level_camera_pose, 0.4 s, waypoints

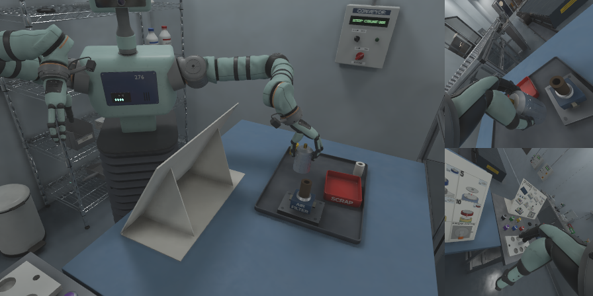R -371 320 634, 0 100 0, 19 0 -98, 81, tips 13 -10 103, 18 89 104, 3 89 105. L 256 453 746, 0 100 -1, -98 1 20, 43, tips 12 -10 104, 20 -66 105, 5 -66 106. Base. Camera 1454, 1 50 86, 100 -2 0
R407580408500600500519500402081t500500500i500500500m500500500 L564613437500600499402501520043t500500500i500500500m500500500 B500500500

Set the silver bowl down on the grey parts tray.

L565632443500600500407500536028t502481497i499510498m500511497
